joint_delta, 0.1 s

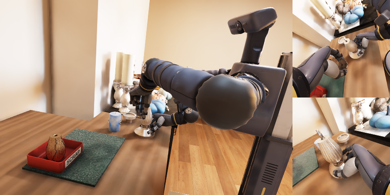R joints 83 -5 -119 116 -164 103 11, 428 124 28, 53 64 -56, 77 -63 1, 41, tips 18 8 125, 17 85 126, 6 44 67, -10 41 60, -22 40 54. L joints 118 80 -112 131 95 -55 4, 413 237 143, 0 0 -100, -68 73 0, 33, tips 15 -23 124, 23 -70 125, 6 -72 125, -10 -42 57, -22 -42 51. Torso joints 597. Camera 154 874 397, 35 -90 -26, -91 -39 11

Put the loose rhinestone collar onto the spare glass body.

R498501499497504493498485t496506500i498494500m500500500r500500500l500500500 L516424545491519480577485t501488498i499507498m500504499r500500500l500500500 T499
